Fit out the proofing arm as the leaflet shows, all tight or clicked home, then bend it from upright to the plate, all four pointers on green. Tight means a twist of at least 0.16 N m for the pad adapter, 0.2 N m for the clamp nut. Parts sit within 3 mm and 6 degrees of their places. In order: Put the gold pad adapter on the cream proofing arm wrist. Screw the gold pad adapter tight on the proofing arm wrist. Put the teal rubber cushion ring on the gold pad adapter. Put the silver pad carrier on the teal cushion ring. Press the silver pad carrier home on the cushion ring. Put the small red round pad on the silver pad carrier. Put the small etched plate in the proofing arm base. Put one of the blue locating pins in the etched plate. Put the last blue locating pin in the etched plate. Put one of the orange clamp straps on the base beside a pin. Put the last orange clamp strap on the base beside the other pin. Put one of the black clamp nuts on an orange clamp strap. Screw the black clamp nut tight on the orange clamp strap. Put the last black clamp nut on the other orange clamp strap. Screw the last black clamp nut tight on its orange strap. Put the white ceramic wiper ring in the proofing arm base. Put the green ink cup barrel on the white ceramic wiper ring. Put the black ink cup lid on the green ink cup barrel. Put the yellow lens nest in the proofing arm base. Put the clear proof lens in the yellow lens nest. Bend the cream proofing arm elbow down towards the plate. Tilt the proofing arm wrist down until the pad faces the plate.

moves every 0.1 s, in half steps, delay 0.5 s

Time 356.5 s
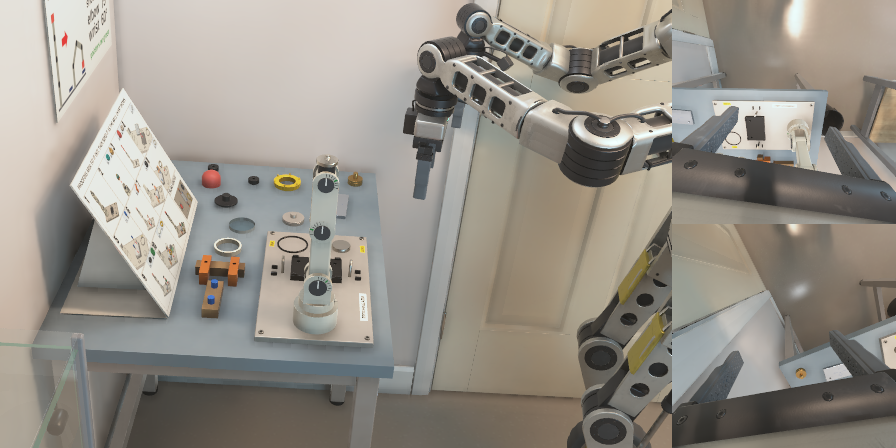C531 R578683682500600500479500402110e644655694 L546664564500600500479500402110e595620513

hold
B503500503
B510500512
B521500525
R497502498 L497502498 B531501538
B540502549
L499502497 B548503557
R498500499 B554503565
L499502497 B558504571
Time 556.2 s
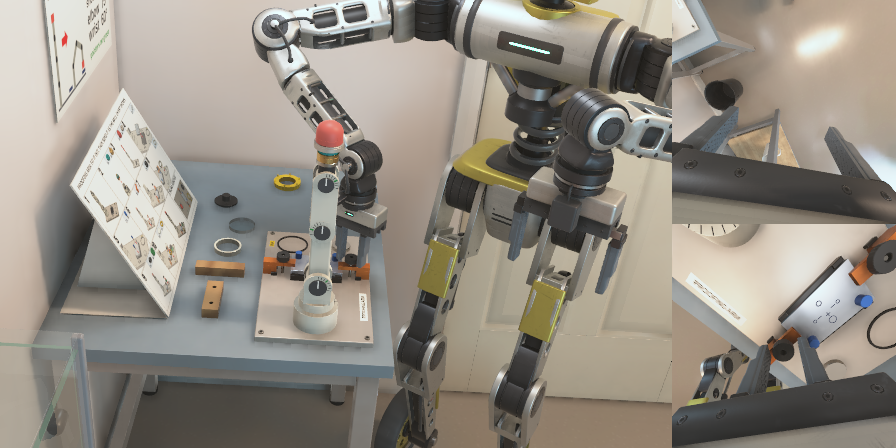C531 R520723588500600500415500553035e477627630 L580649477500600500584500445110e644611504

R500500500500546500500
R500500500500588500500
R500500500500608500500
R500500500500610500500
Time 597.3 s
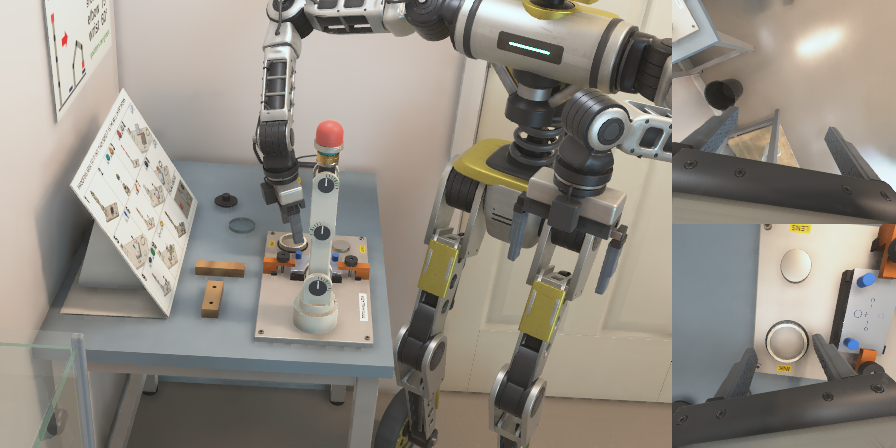C531 R489720615519598507533500406070e483625670 L580649477500600500584500445110e644611504

R422466563495484504500
R423464562497484505500
R424460560497486505500
R423458557496484507500e514482520
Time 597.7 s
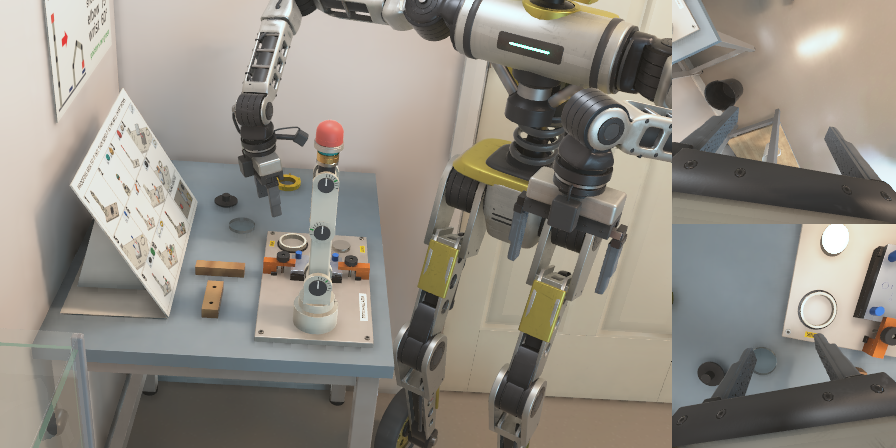C531 R473714628516599506542498409074e486615677 L580649477500600500584500445110e644611504

R425456558496484507500
R425456558497484505500
R426456561497484505500
R424456560497484505500
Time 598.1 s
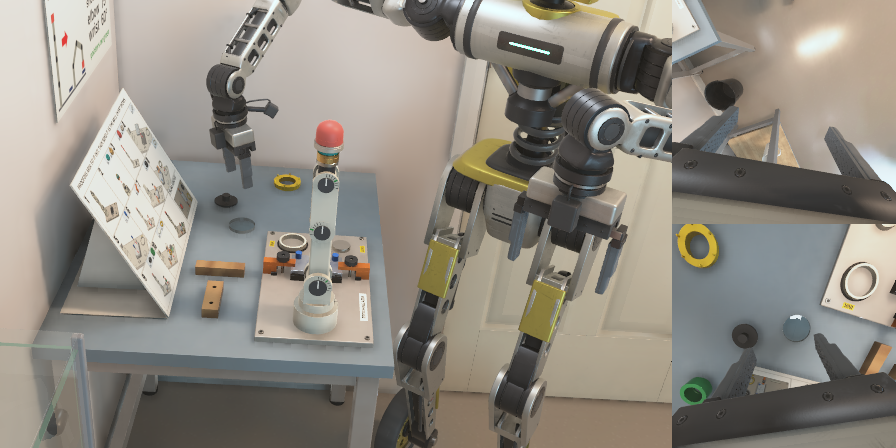C531 R459707640513599504551497414074e488609681 L580649477500600500584500445110e644611504

R424456560499484506504
R425458558499484506500
R424456555498484508500
R431460552499486506497
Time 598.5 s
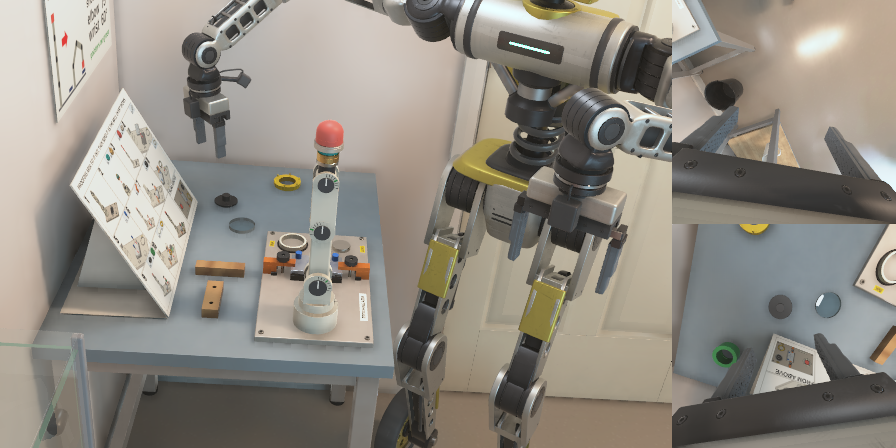C531 R442697653508600502561497421074e490606684 L580649477500600500584500445110e644611504

R440468548499488506500
R459488532500492504500
R478504518501496503500
R492508507
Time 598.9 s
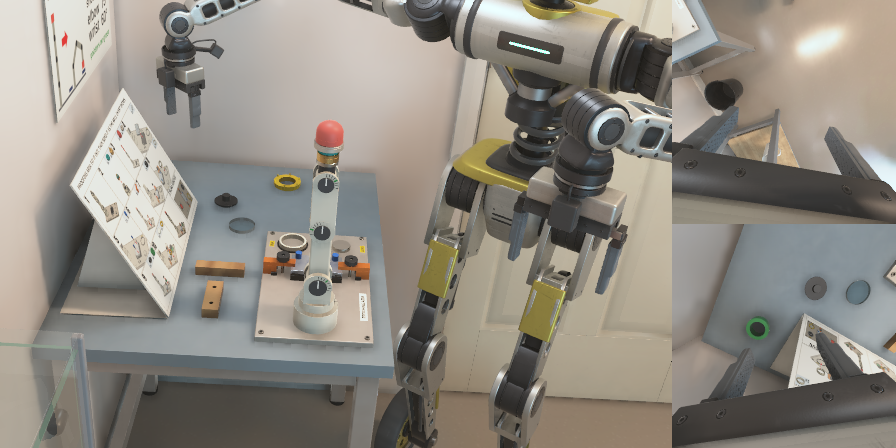C531 R423686667503600501571499429078e489608682 L580649477500600500584500445110e644611504

hold
hold
hold
hold
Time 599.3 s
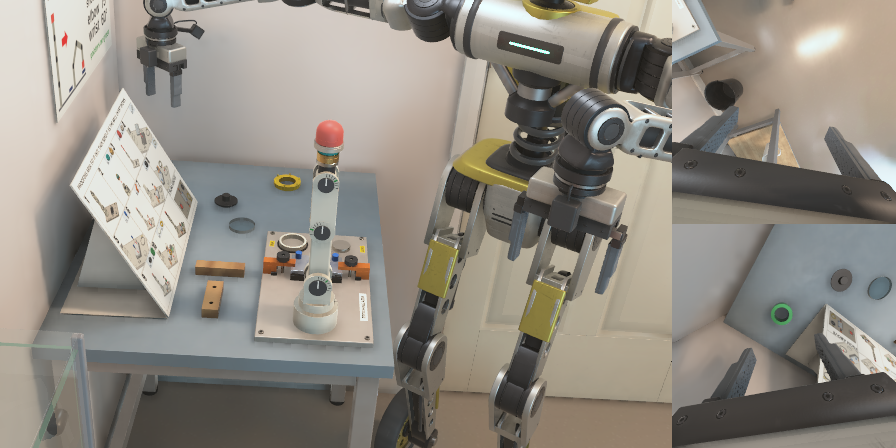C531 R414683675500600500575500434075e485614676 L580649477500600500584500445110e644611504

R498508499e499508497 L500506500e500506500
R498520499e499520497 L500518500e500518500
R501532498e500532500 L500532500e500532500
R500542500e500540500 L500544500e500542500
R500550500e498546496 L500552500e502546501
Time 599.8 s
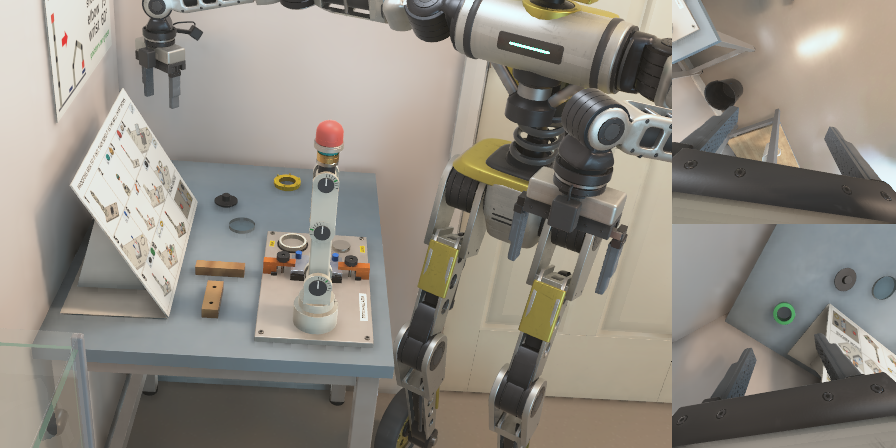C531 R414683675500600500575500434075e485614676 L580649477500600500584500445110e644611504

R500550500e498546496 L500550500e502544501
R500544500e500542500 L500544500e500542500
R502540501e500540500 L500538500e500540500
R502538501e500540500 L500538500e500540500
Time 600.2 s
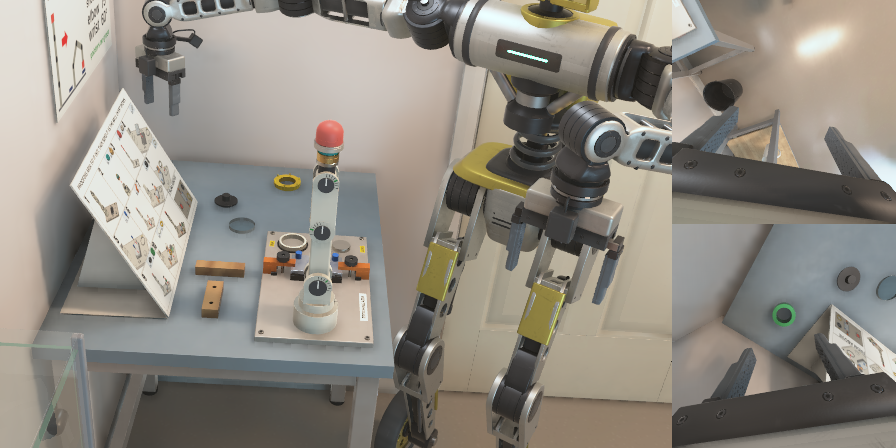C531 R414689675500600500575500434075e485618676 L580654477500600500584500445110e644615504

R500540500e500542500 L500540500e500542500
R500540500e500542500 L500540500e500542500
R500542500e498542499 L500542500e500542500
R500540500e498540499 L500540500e500540500
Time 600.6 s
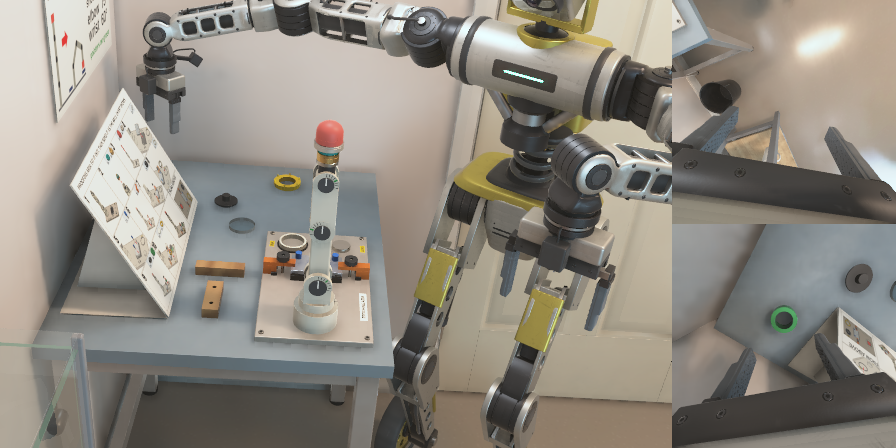C531 R414700675500600500575500434075e485630676 L580666477500600500584500445110e645627504

R500538500e498540499 L500540500e500538500
R500538500e500540500 L500538500e500538500
R500538500e500540500 L500538500e500540500
R500534500e500538500 L500532500e498538499
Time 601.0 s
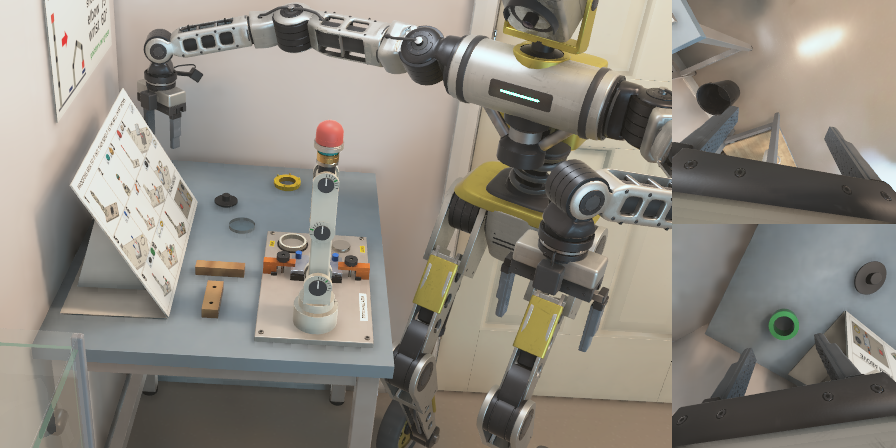C531 R414708675500600500575500434075e485637676 L580674477500600500584500445110e645634504

R500522500e501532503 L500524500e497530501
hold
hold
R500500500
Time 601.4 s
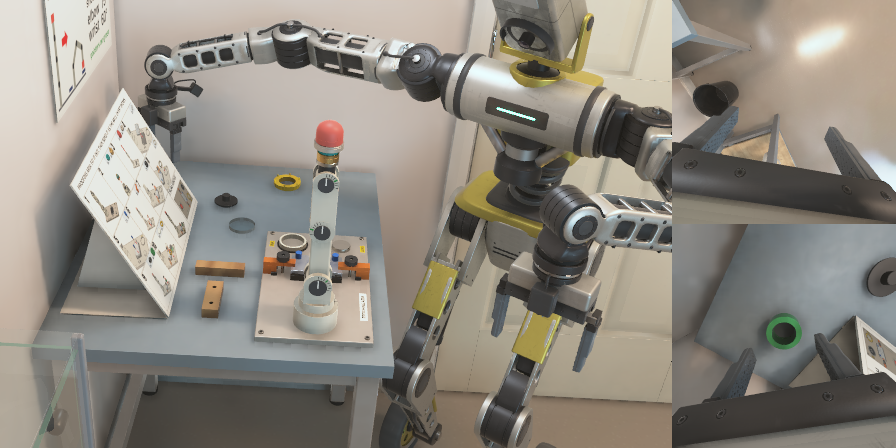C531 R414718675500600500575500434075e485648676 L580683477500600500584500445110e645645504

R500504500
hold
R500504500
R500510500
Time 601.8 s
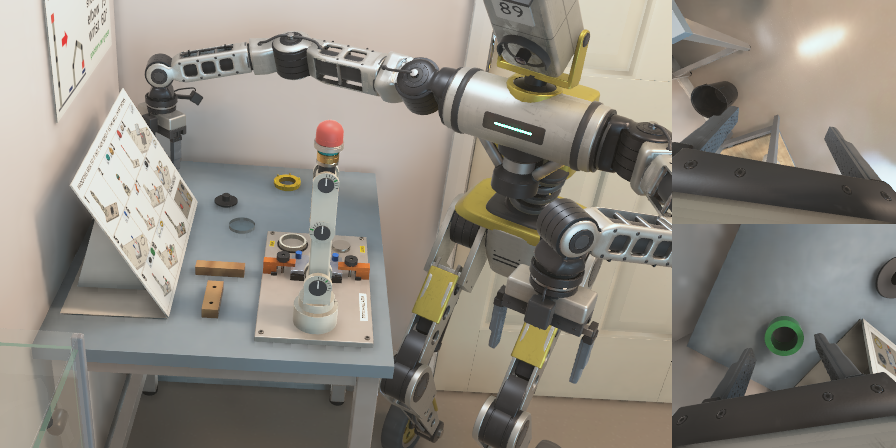C531 R414720675500600500575500434075e485652676 L580686477500600500584500445110e644649504

R500520500
R500536500
R500548500499498497500
R501542498
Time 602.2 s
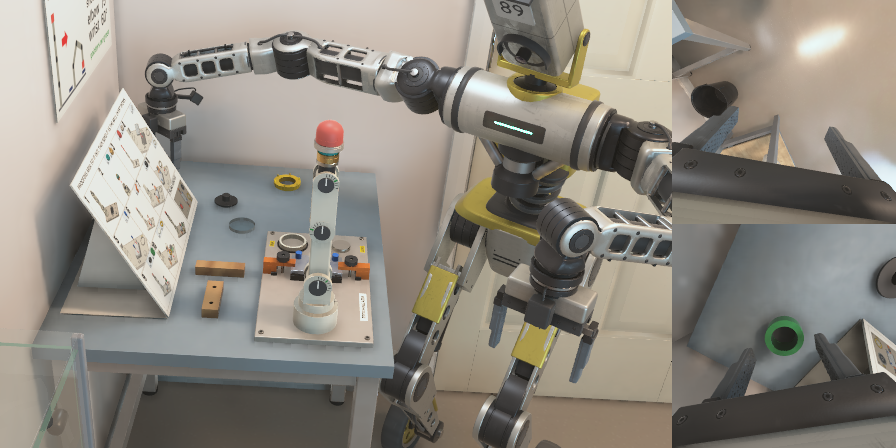C531 R414721675500600500575500434075e485652676 L580686477500600500584500445110e644648504

R500528500500500500500
R499512502
hold
hold
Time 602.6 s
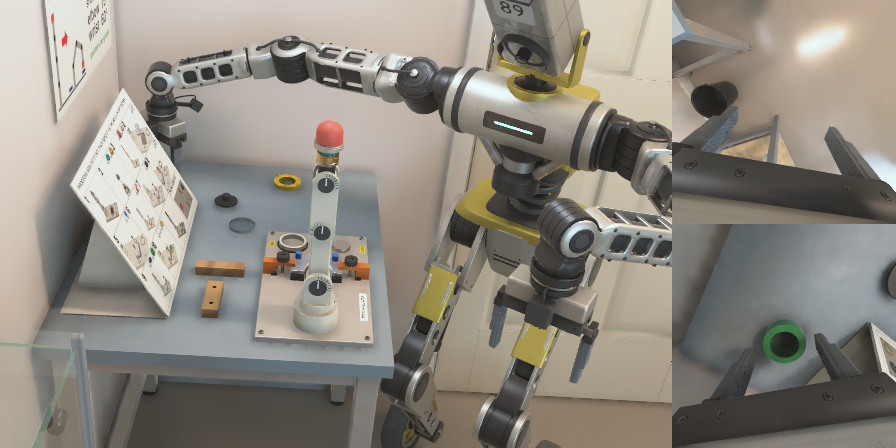C531 R414726675500600500575500434075e484654675 L580686477500600500584500445110e644648504

R500500500500500500467
hold
hold
hold
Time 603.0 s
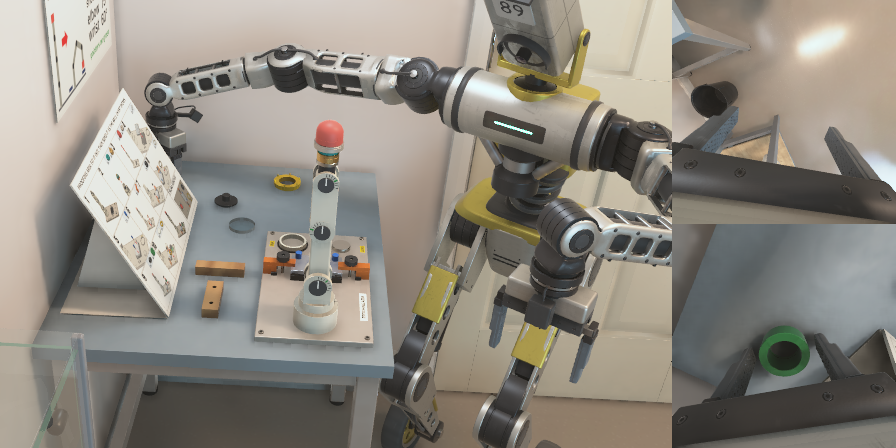C531 R414732675500600500576499434075e483658672 L580686477500600500584500445110e644648504

hold
hold
hold
hold
